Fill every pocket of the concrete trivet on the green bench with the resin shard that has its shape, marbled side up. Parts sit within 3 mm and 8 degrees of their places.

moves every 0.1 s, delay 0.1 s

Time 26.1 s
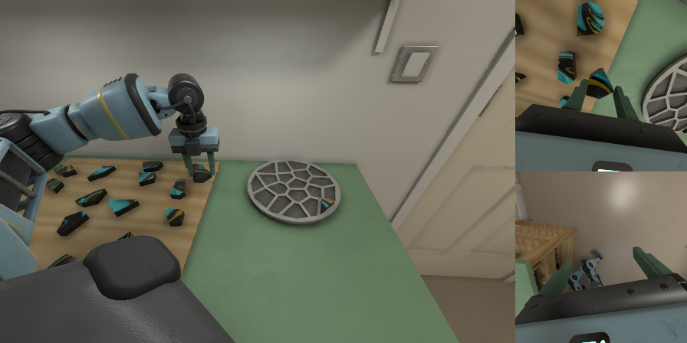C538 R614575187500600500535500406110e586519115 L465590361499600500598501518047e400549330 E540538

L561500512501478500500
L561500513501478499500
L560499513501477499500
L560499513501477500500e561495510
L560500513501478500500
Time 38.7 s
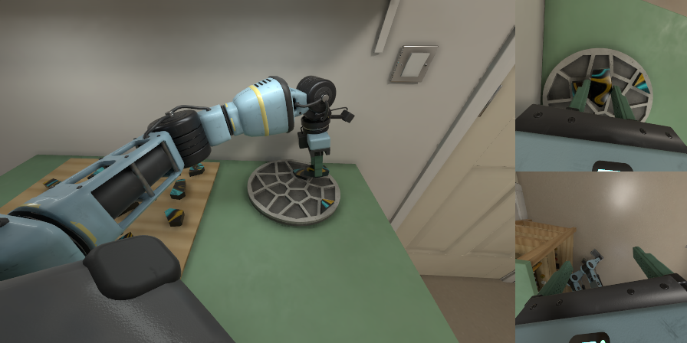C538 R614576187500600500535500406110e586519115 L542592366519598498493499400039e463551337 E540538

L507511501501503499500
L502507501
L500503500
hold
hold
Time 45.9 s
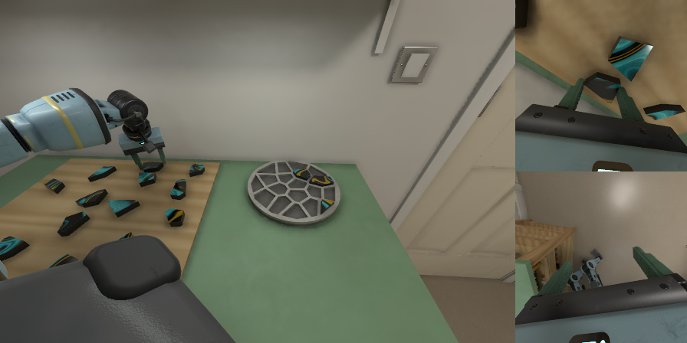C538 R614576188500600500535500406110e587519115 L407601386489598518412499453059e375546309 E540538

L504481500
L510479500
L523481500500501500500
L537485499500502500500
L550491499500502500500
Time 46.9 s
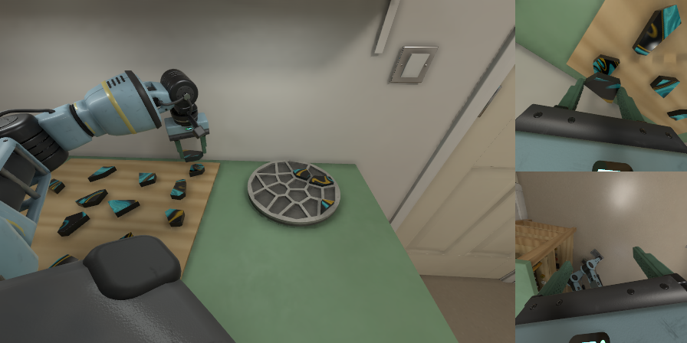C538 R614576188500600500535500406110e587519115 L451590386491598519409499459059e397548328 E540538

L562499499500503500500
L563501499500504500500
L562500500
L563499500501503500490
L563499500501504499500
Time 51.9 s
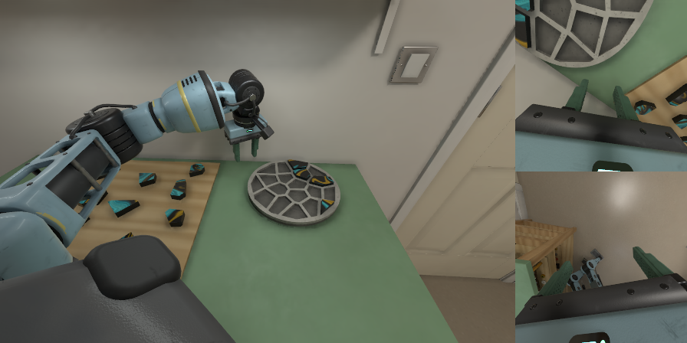C538 R614576188500600500535500406110e587519115 L480590380495599516413503451046e416551337 E540538

L434501491497492499500
L434501491497492498500
L435500491498492498500
L436500491498492499500
L436501491497492499500
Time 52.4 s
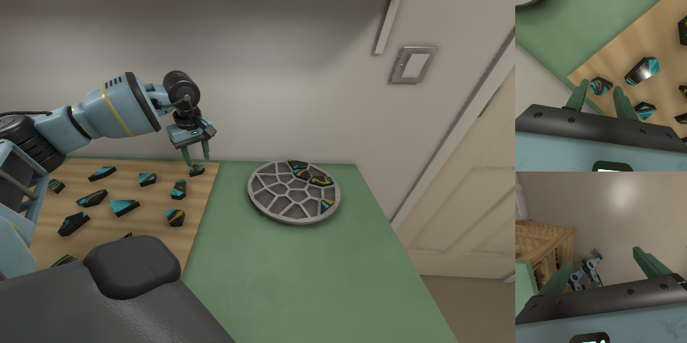C538 R614576188500600500535500406110e587519115 L443590374496599511422504438046e386548321 E540538

L436500491497492499500
L435500491498492499500e465492462
L435500491498492499500e471497464
L435500491498491499500e475498464
L436500492498491499500e480495467
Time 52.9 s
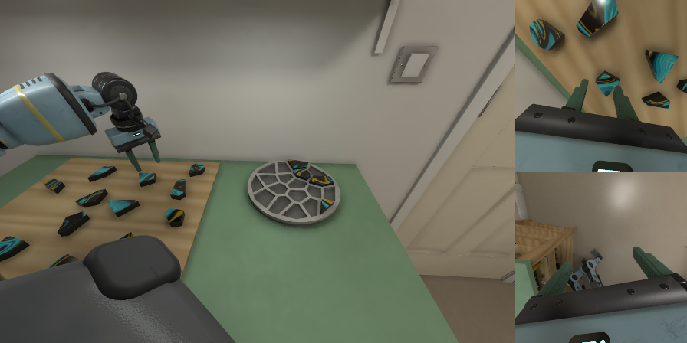C538 R614576188500600500535500406110e587519115 L407590369497600507433503426046e369545300 E540538

L435500492498492499500e483493468
L436500491498492499500e487495473
L435500491498492500500e490498478
L435500492498492500500e493499483
L436501492498492500500e495498486
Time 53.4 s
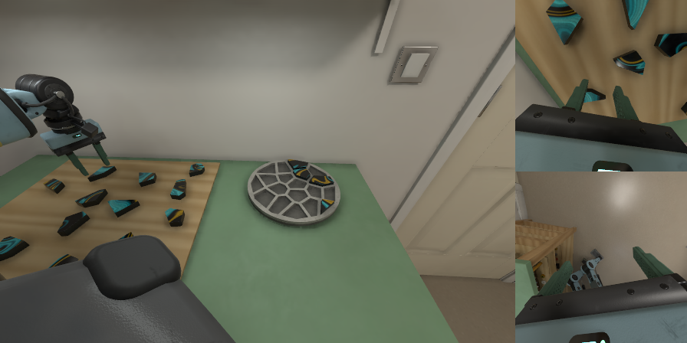C538 R614576188500600500535500406110e586519115 L371590363499600503445501416046e362542286 E540538

L442503492499493500500e497498492
L450504493499494500500e498501496
L463509495499495500500
L475514497499496501500
L486515499
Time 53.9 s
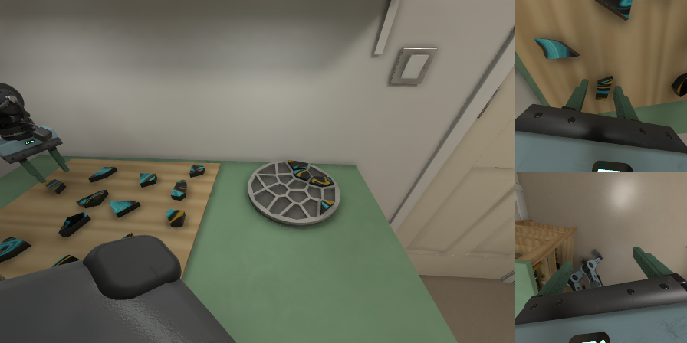C538 R614576188500600500535500406110e587519116 L347595359499600500455500411046e361543284 E540538

L493512500
L498508500500500500500
hold
L500501500
hold
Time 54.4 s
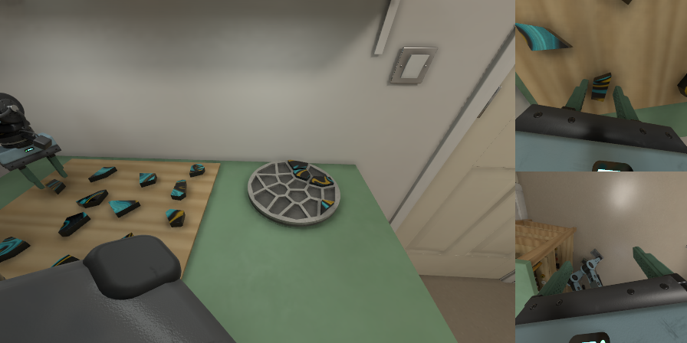C538 R614576188500600500535500406110e587519116 L345599359499600500455499411046e361544284 E540538

L500500500
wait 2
L500503500
L501507500
L501509500
L500508500
L500505500
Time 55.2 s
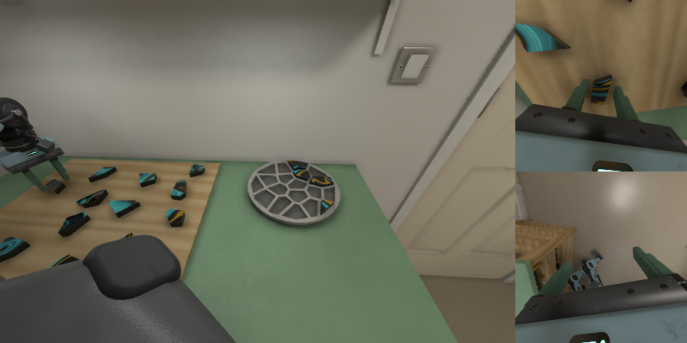C538 R614576188500600500535500406110e587519116 L345602359499600500455499411046e361544284 E540538

hold
L500501500
L500501500500500500475
hold
hold
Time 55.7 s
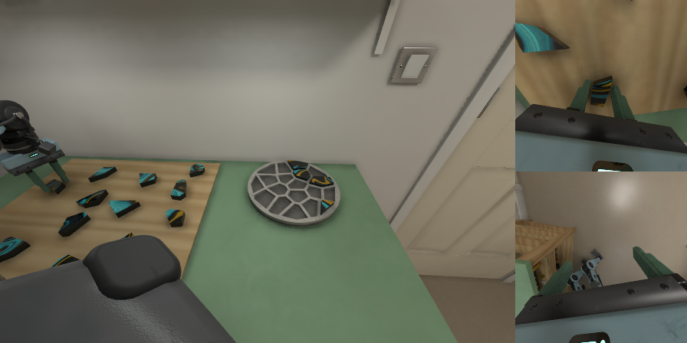C538 R614576188500600500535500406110e587519116 L345603359499600500455499411029e361544284 E540538

hold
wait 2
L500493500500500500490
L501487500
L504482500500499500500
L510480500500497500500e500498498
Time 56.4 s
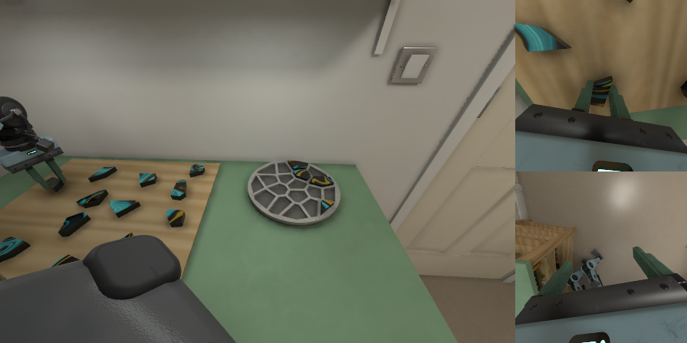C538 R614576188500600500535500406110e587519116 L346599359499600500455499411029e361543284 E540538

L524482499500494500500e499500496
L538486498500491500500e499498497
L551491499500487500500e499499497
L562495499500484499500e501499504
L566498499500484499500e503500509
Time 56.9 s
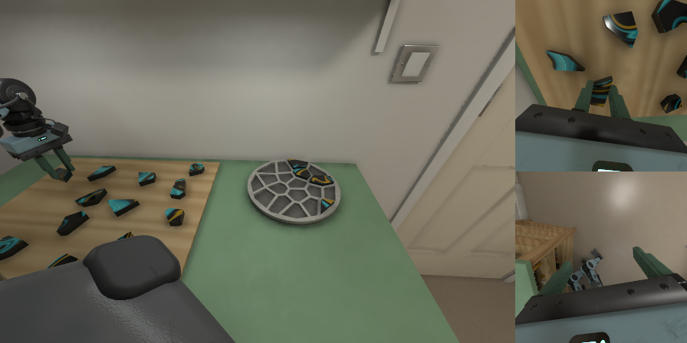C538 R614576188500600500535500406110e587519116 L366591359499600501472500404029e361542283 E540538

L566500498499484500500e505503514
L566500498499484499500
L566501498500484499500
L566500498500484499500
L566500499500483499500
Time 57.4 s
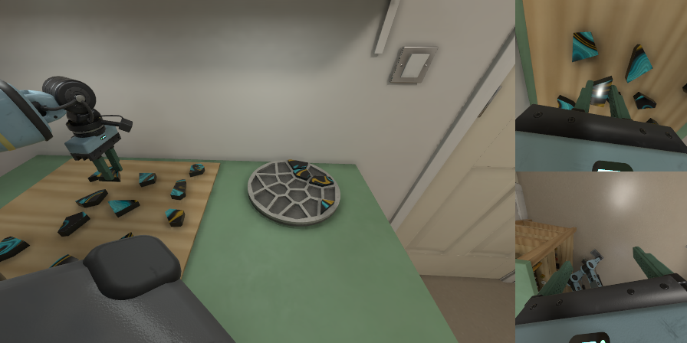C538 R614576188500600500535500406110e587519116 L402590359499600500502500400029e365542294 E540538

L565500499500483500500
L565500498500484500500
L565500498500484500500
L566500499500483500500
L565500499500483500500
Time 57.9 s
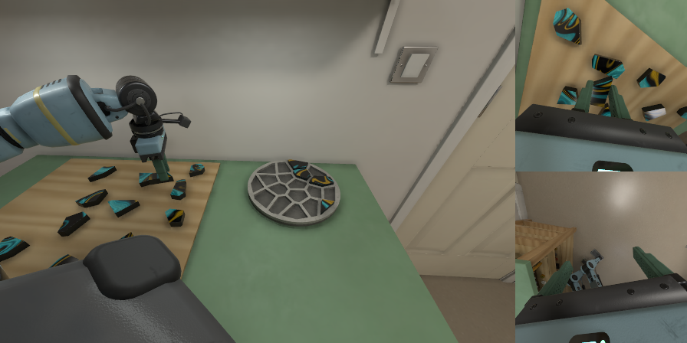C538 R614576188500600500535500406110e587519116 L439590358499600500533501406029e381547315 E540538

L565500499500484499500e543508537
L566500499500484499500e547504534
L565499499500484500500e552505531
L565500498500484500500e555506527
L565500498500483500500e556505522
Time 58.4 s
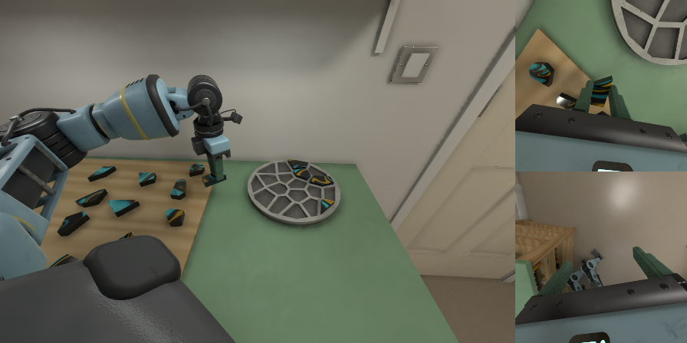C538 R614576188500600500535500406110e587519116 L475590358499600500560500420029e408550334 E540538

L565499499501484500500e560501518
L565500499501484500500
L565500499501484500500
L566500499501484499500
L566500499501484499500
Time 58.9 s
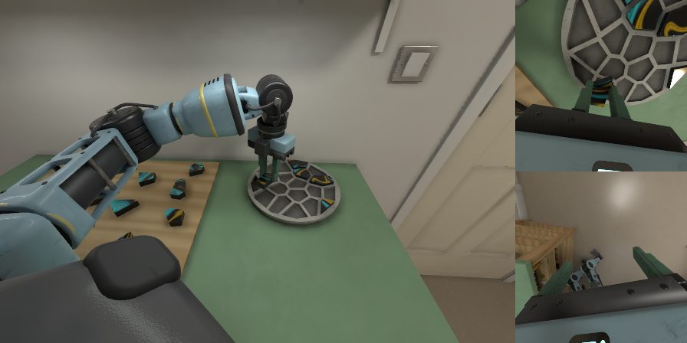C538 R614575187500600500535500406110e586519115 L512590358499600500582501443029e443550340 E540538

L564500499500484499500
L558501499500485499500
L550503500501487500500
L538507500501491500500
L526511500501494499500
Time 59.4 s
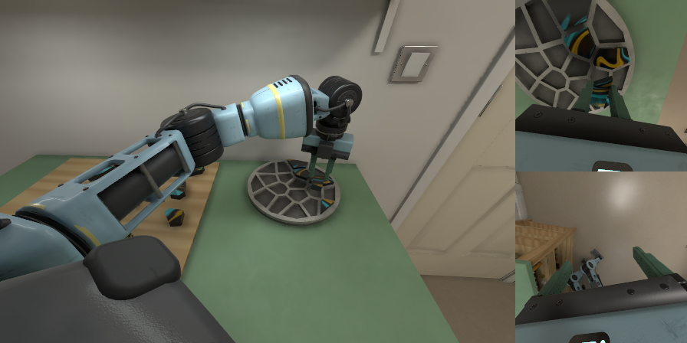C538 R614575187500600500535500406110e586519115 L544591357499600499595501467029e474548333 E540538

L514512501501496499500
L506510502
L502506501
L501503500
L500501500
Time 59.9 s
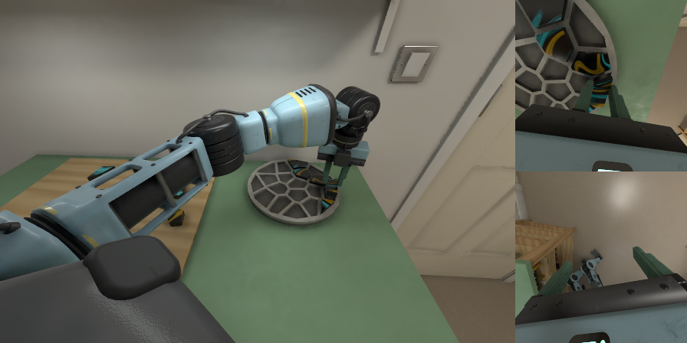C538 R614575187500600500535500406110e586519115 L549596358500600500596500472029e478550331 E540538

hold
hold
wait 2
L500503500500499500500
L499507501
L499508501
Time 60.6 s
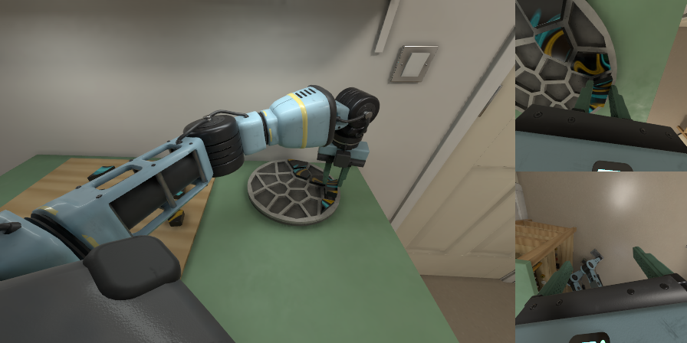C538 R614575187500600500535500406110e586519115 L549597358500600500596500473029e478551331 E540538

L500506500
L500504500
L500503500
L500502500
hold
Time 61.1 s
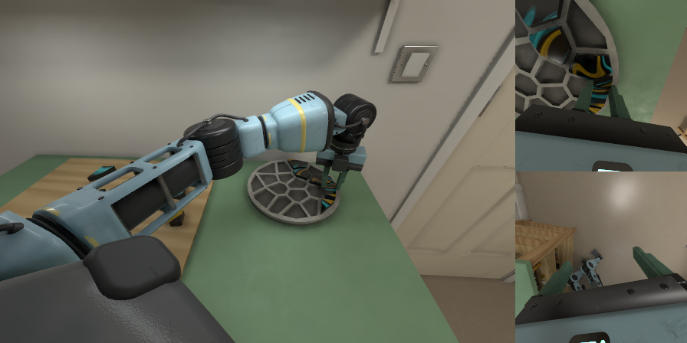C538 R614575187500600500535500406110e586519115 L549600358500600500596500473029e477552331 E540538

hold
hold
L500500500500500500515
L500500500500500500507
hold
hold
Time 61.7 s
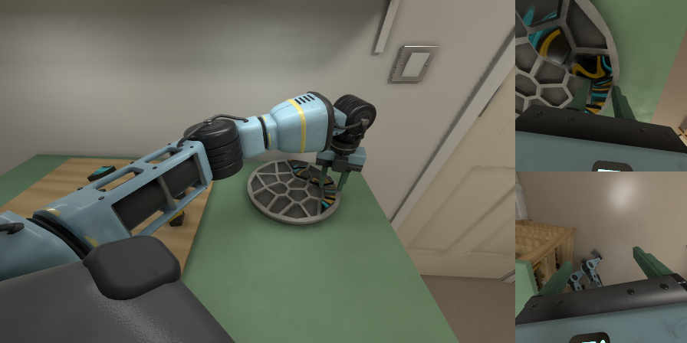C538 R614575187500600500535500406110e586519115 L549600358500600500596500473036e477552331 E540538

hold
hold
L500495500
L500489500
L496484500500499500500
L490483501500498500527
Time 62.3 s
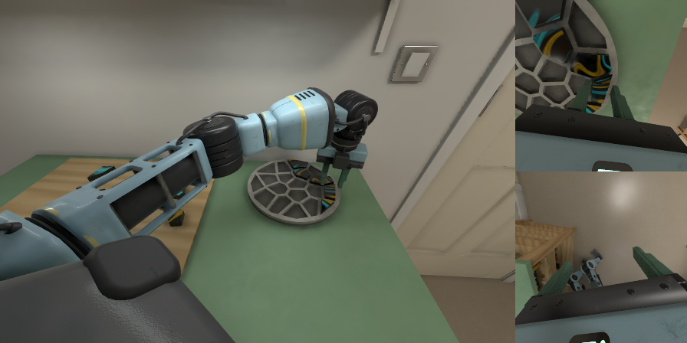C538 R614575187500600500535500406110e586519115 L548596358500600501596500473036e477550332 E540538

L477485503499496500500
L462488505499495500500
L448492506500493500500
L440496506500491500500
L437499507499490501500
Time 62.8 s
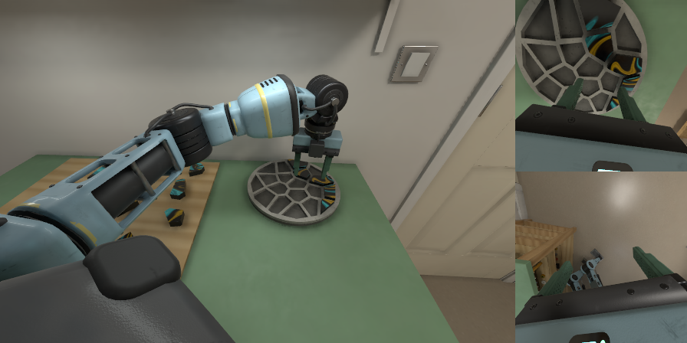C538 R614575187500600500535500406110e586519115 L526590360500600501599500485063e453550339 E540538

L436500508499491501500
L436500507499491501500
L436501507499490501500
L436501507500490500500e440498490
L436500507500491500500e442495486
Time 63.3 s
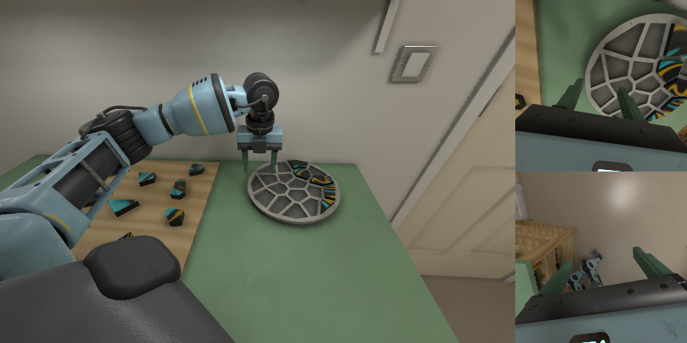C538 R614576187500600500535500406110e586519115 L491590364500600501600500503063e420551338 E540538

L436500507499491501500
L436501507499491501500
L437500508500491500500
L437500508500490500500
L437500507500490500500
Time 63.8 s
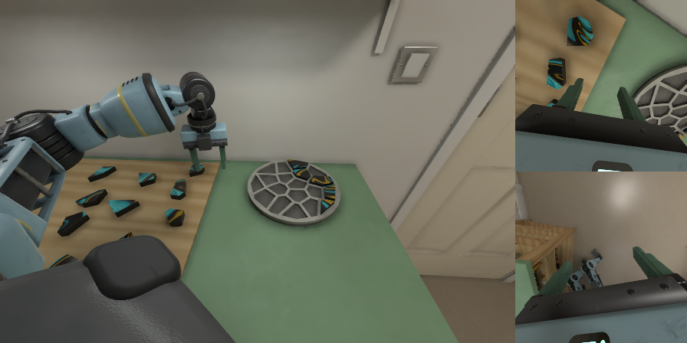C538 R614576188500600500535500406110e587519115 L455590367500600501598500521063e392549325 E540538

L437500507500491500500
L437500508500491501500
L438500508500491501500
L444502507500491500500
L452505506500493500500
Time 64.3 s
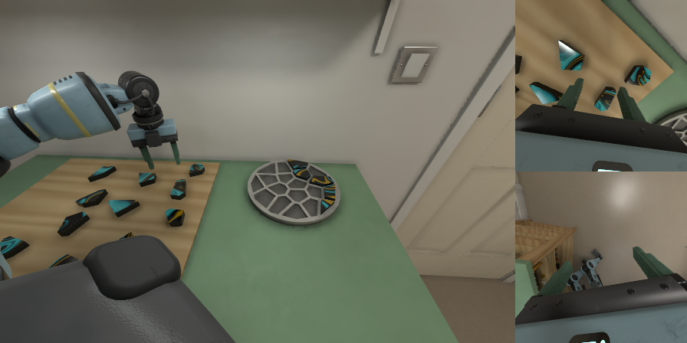C538 R614576188500600500535500406110e587519115 L421590371500600500593500538063e376545310 E540538

L463510504500495501500e489498487
L475514503500496501500e493501491
L486514502
L493513500500499500500
L498508500
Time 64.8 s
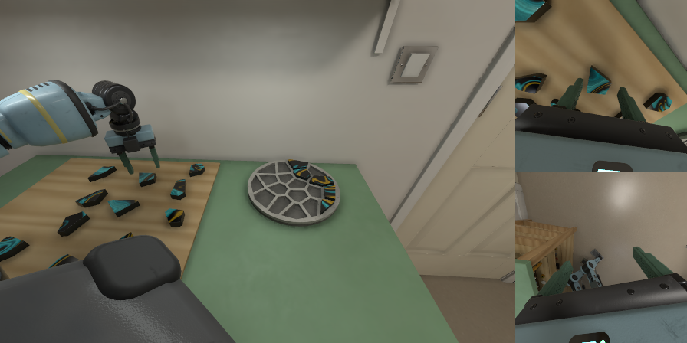C538 R614576188500600500535500406110e587519115 L408597372499600500590501543063e372544305 E540538

L500504500
hold
hold
hold
L500503500
L500507500
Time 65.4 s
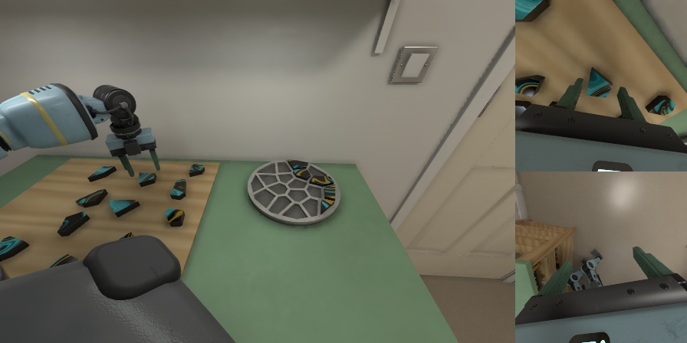C538 R614576188500600500535500406110e587519115 L408599372499600500590501543063e372544305 E540538

L500509500
L500508500
L500505500
L500502500
L500501500
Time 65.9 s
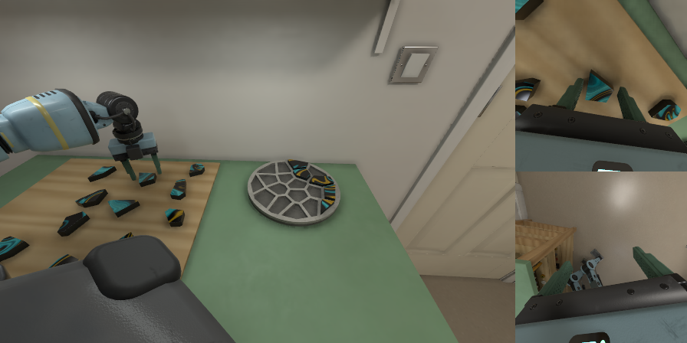C538 R614576188500600500535500406110e587519115 L408602372499600500590501543063e372544305 E540538

L500501500500500500475
L500500500
hold
hold
hold
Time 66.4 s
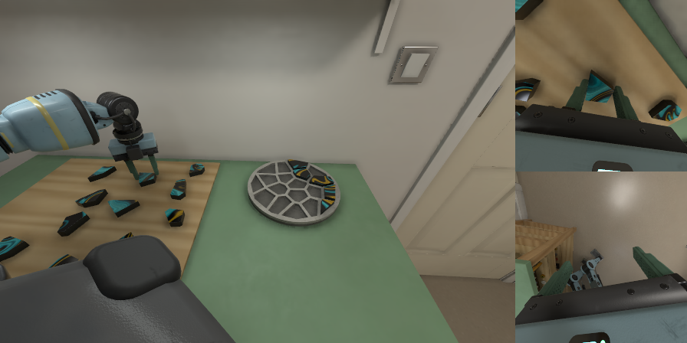C538 R614576188500600500535500406110e587519115 L408602372499600500590501543046e372544305 E540538

hold
L500494500
L500487500500500500490
L503482500
L510479500
L523481499
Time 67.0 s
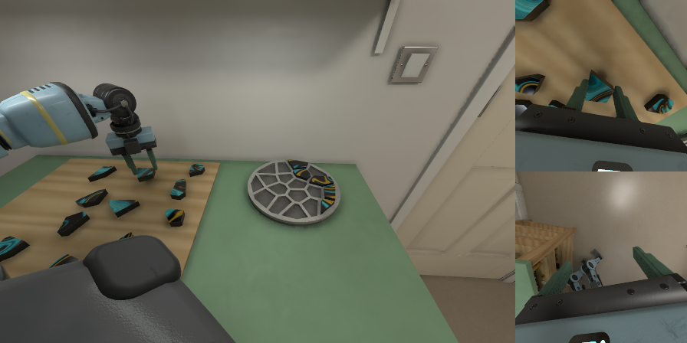C538 R614576188500600500535500406110e587519115 L410595372499600500590501544045e372544306 E540538

L537486499
L550491498500501500500
L559495498
L562498498
L562500498500501500500
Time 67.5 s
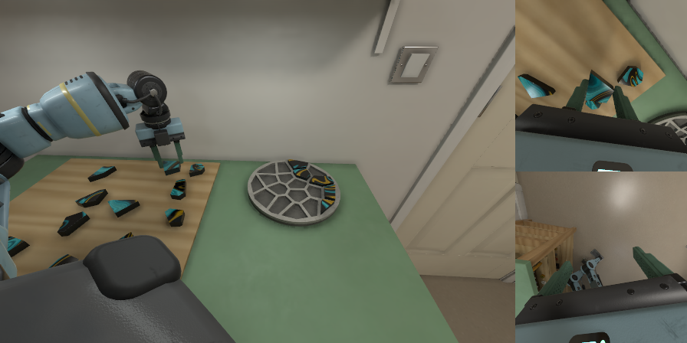C538 R614576188500600500535500406110e587519116 L438590372499600500590501543045e384548319 E540538

L562500498e537504529
L562500498500501500500
L562499498
L562501498
L562500499500501500500
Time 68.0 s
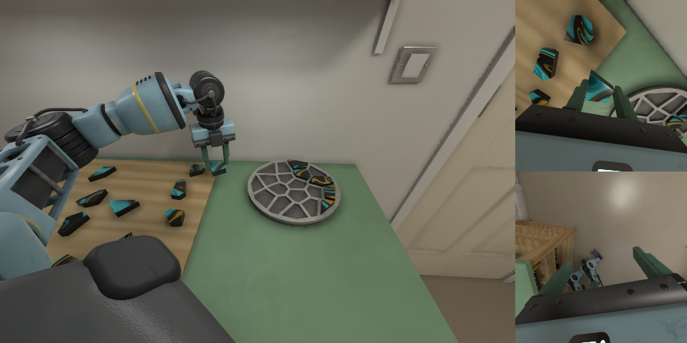C538 R614576188500600500535500406110e587519115 L473590371499600500591501542045e408551334 E540538

L561500499
L555501499
L548503499
L536507501
L525511502500501499500
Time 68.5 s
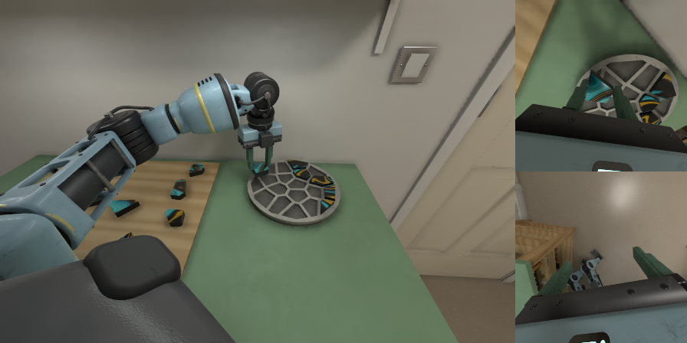C538 R614576188500600500535500406110e587519116 L501592371499600500591501541045e433552340 E540538

L513512503
L506510502
L502506501
hold
hold
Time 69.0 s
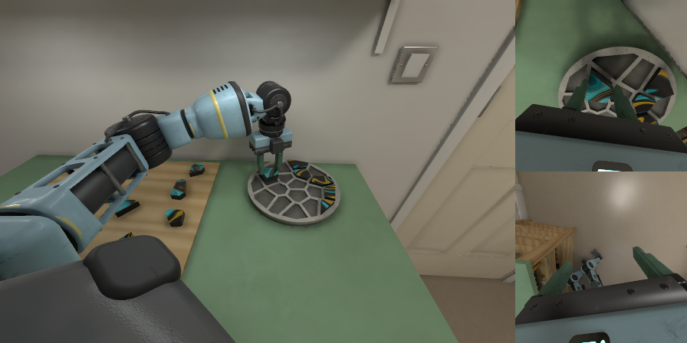C538 R614576188500600500535500406110e587519115 L505596372499600500592501540045e437554340 E540538

L500500500
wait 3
L500503500
L500507500
L500508500
L500507500
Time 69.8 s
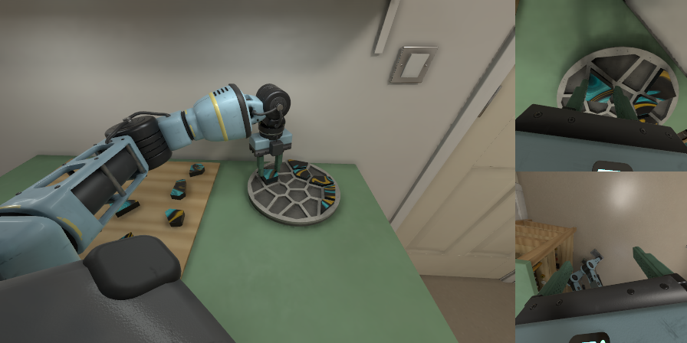C538 R614576188500600500535500406110e587519115 L505599372499600500592501540045e437555340 E540538

L499507500
L499507500
L500504500
hold
hold
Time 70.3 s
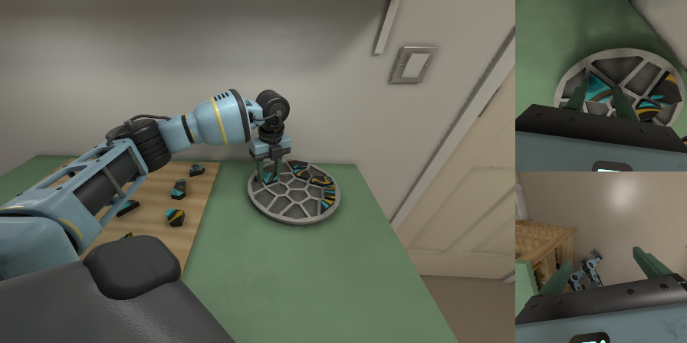C538 R614576188500600500535500406110e587519115 L505601372499600500592501540045e436556340 E540538

hold
L500500500500500500515
L500500500500500500507
hold
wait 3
L500494500
